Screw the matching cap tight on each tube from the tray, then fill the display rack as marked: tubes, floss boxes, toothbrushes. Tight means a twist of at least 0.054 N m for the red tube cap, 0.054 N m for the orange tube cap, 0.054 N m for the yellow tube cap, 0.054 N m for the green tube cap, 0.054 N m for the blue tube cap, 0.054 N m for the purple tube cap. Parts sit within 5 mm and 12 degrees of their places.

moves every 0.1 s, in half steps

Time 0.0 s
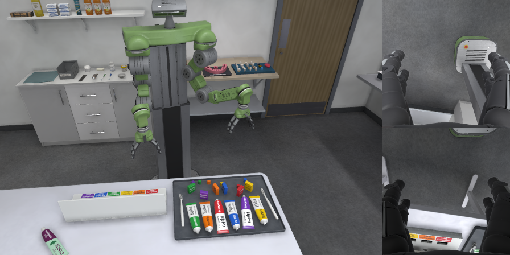C533 R435729539500600500595500530126t518426647i518574647m482574647r482426647e426692611 L574729597500600500405500470126t518574647i518426647m482426647r482574647e520693645

R499500503 L499500503
B503502501
B510506503
B519513505
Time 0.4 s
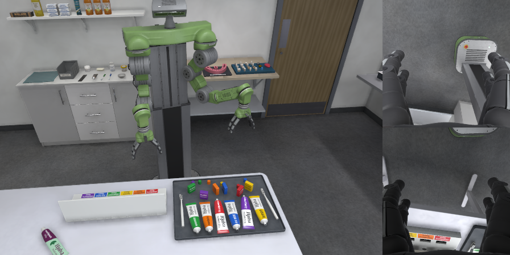C533 R437728538500600500595500531126t518426647i518574647m482574647r482426647e428693610 L576728597500600500405500469126t518574647i518426647m482426647r482574647e522693644

B529520508
R510500493 L510504493 B538526510
B545530513
B549533514
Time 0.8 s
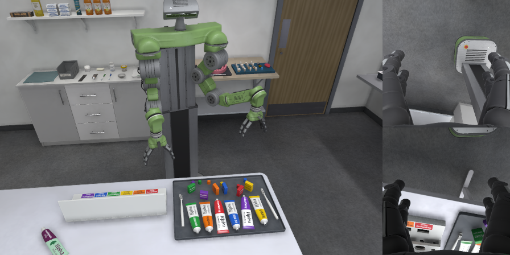C533 R458728524500600500594500534126t518426647i518574647m482574647r482426647e443692597 L595729587500600500406500466126t518574647i518426647m482426647r482574647e537693634

B553536515
B555537515
B554537515
L499500503 B552536515
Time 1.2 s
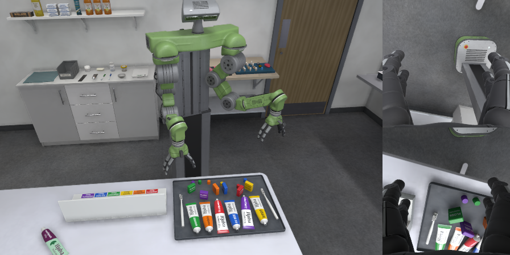C533 R486729506500600500593500538126t518426647i518574647m482574647r482426647e468692579 L620729575500600500407500462126t518574647i518426647m482426647r482574647e559693620

B548533514
B543529512
B536524510
B527518508
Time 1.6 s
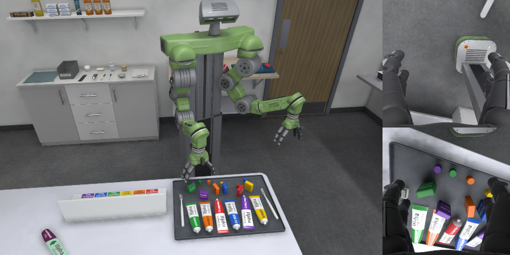C533 R509729494499600500591500541126t518426647i518574647m482574647r482426647e489692565 L640729568499600500409500459126t518574647i518426647m482426647r482574647e578693610

B518512505
B508505502
hold
hold
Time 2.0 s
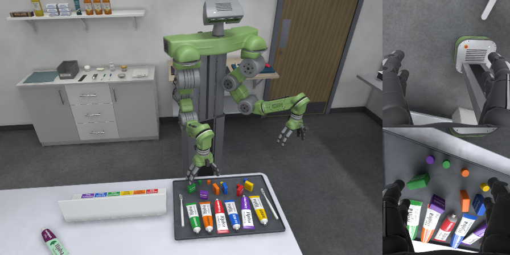C533 R512728492500600500591500542126t518426647i518574647m482574647r482426647e494692562 L642729567500600500409500458126t518574647i518426647m482426647r482574647e583693607

hold
hold
hold
hold
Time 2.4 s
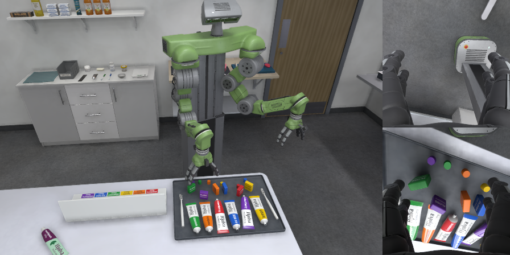C533 R512728492500600500591500542126t518426647i518574647m482574647r482426647e494692562 L642729567500600500409500458126t518574647i518426647m482426647r482574647e583693607

hold
hold
hold
R496498502498498501500t500504500i500496500m500496500r500504500
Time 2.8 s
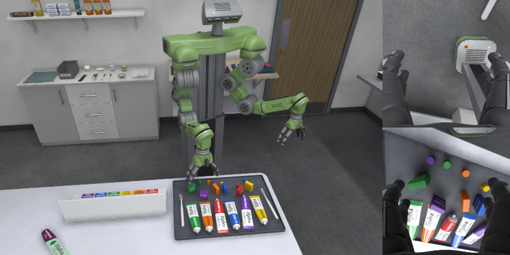C533 R511728492500600500591500542126t518426647i518574647m482574647r482426647e494692562 L642729567500600500409500458126t518574647i518426647m482426647r482574647e583693607

Rt500510500i500490500m500490500r500510500
Rt500512500i500488500m500488500r500512500
Rt500510500i500489500m500489500r500511500
Rt500507500i500489500m500489500r500511500
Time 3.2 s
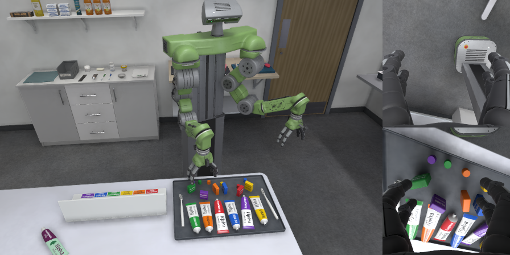C533 R512728492499600500591501542105t518439647i518560647m482560647r482440647e494692562 L642729566500600500409500458126t518574647i518426647m482426647r482574647e583693607

Rt500505500i500489500m500489500r500511500
Rt500505500i500489500m500489500r500511500
Rt500506500i500489500m500489500r500511500
R499498503t500507500i500489500m500489500r500511500
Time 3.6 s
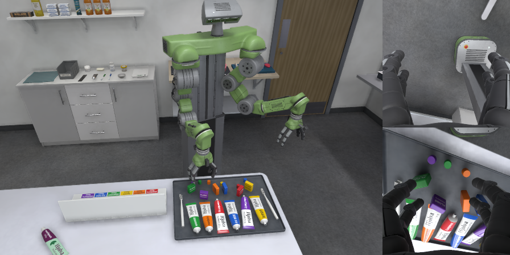C533 R511728492499600500591501542085t518446647i518547647m482547647r482453647e494692562 L642729567500600500409500458126t518574647i518426647m482426647r482574647e583693607

Rt500508500i500489500m500489500r500511500
Rt500509500i500489500m500489500r500511500
Rt500509500i500495500m500495500r500505500
Rt500509500i500495500m500495500r500505500
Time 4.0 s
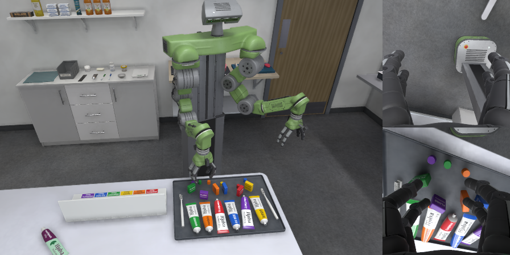C533 R512728492499600500591501542064t518457647i518537647m482537647r482463647e494692562 L642729567500600500409500458126t518574647i518426647m482426647r482574647e583693607

Rt500509500i500496500m500496500r500504500
Rt500500499i500497499m500497499r500503499
Rt500505499i500489498m500489498r500511498
Rt500504500i500499500m500499500r500501500
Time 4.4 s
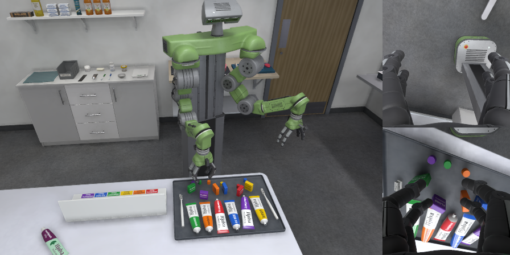C533 R511728492499600500591501542051t518463646i518530646m482530646r482470646e494692562 L642729567500600500409500458126t518574647i518426647m482426647r482574647e583693607

R505492484491488509500t500506499i500495499m500495499r500505499
R521480444474460529500t500502501i500504501m500504501r500496501
R533470416462436549500t500501500
R531466408457428560500e525508478
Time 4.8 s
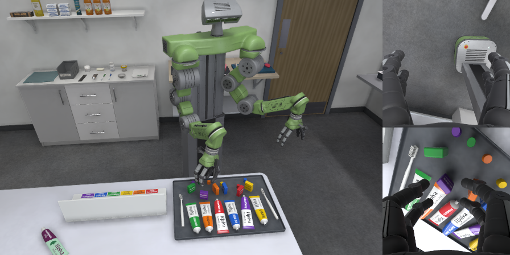C533 R515724478478595477568532566049t518467647i518532647m482532647r482468647e497694557 L642729567500600500409500458126t518574647i518426647m482426647r482574647e583693607

R527462412456428563500
R523460418455430566500
R522458426453432571500
R523458432454434573500
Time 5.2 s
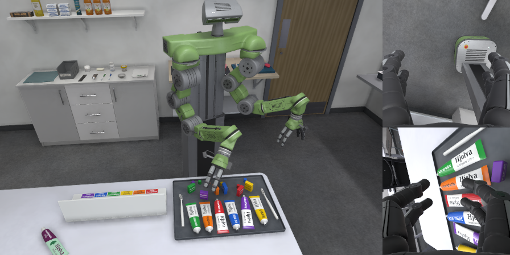C533 R520715460459564435505573568050t518467646i518533647m482533647r482467647e499697557 L643729567500600500409500458126t518574647i518426647m482426647r482574647e583693607

R528458436457434574500
R537458441456436577500
R546458449456436577500
R556460460459436577500
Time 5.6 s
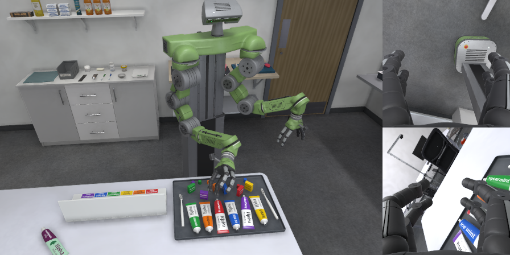C533 R529704446474519405438571532050t518467646i518533647m482533647r482467647e496702563 L642729566500600500409500458126t518574647i518426647m482426647r482574647e583693607

R563466470461438578500
R572474479461438578500
R578484489465436572500
R582494498469436567500
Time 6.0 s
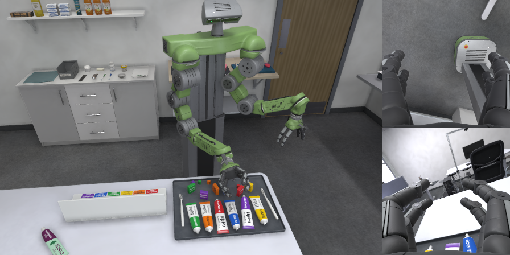C533 R547699442517491402406528481050t518467646i518533647m482533647r482467647e492705567 L642729567500600500409500458126t518574647i518426647m482426647r482574647e583693607

R581504505474438563500
R581512513476438559500
R575520520478438558500
R570526527477436561500
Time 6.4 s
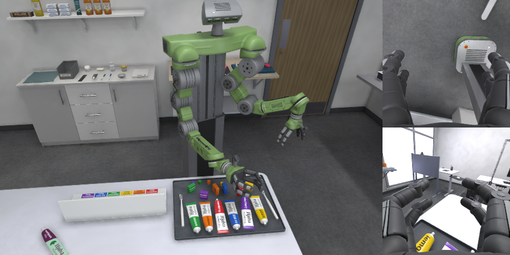C533 R565701445561493421422482441050t518467646i518533647m482533647r482467647e493706565 L642729567500600500409500458126t518574647i518426647m482426647r482574647e583693607

R560534530477436566500
R550542531474436572500
R539548532471436575500
R523552531473436579500
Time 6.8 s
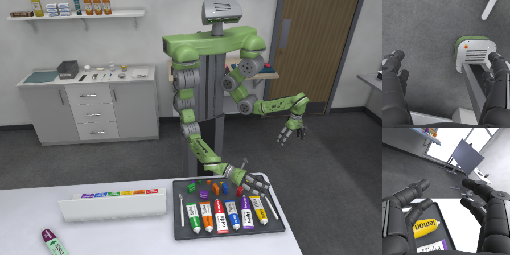C533 R577712453587521456476439424050t518467646i518533647m482533647r482467647e497705555 L642729566500600500409500458126t518574647i518426647m482426647r482574647e583693607

R507554526475436583500
R493554522476436584500
R482550518479434585500
R472544515481434586500
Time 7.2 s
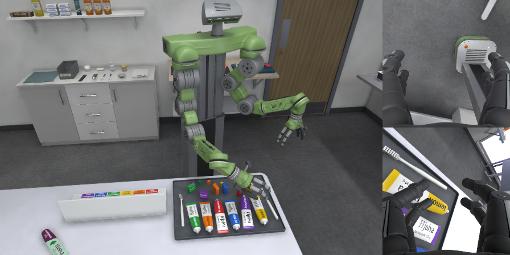C533 R575724458573567487549435442050t518467646i518533647m482533647r482467647e502698539 L642729566500600500409500458126t518574647i518426647m482426647r482574647e583693607

R464538509486434586500
R457532504490434586500
R454526501495436586500
R454518499498440580500
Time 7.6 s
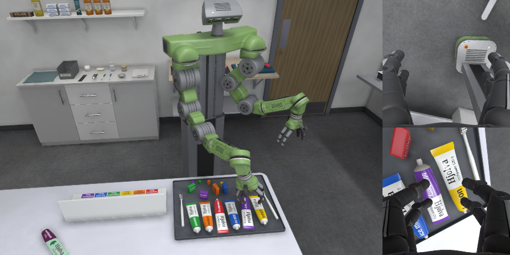C533 R565733459523597506596479481050t518467646i518533647m482533647r482467647e514686524 L642729566500600500409500458126t518574647i518426647m482426647r482574647e583693607

R463508499501454563500
R480500501501476533500
hold
hold
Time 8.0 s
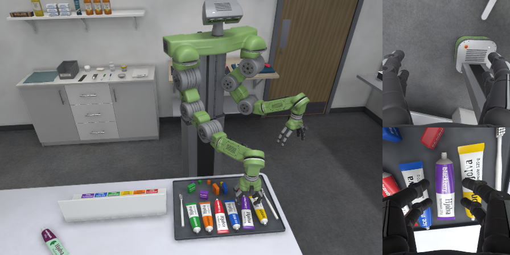C533 R561733459501600508600500497050t518467646i518533647m482533647r482467647e521680519 L643729567500600500409500458126t518574647i518426647m482426647r482574647e583693607

hold
hold
hold
R500502500
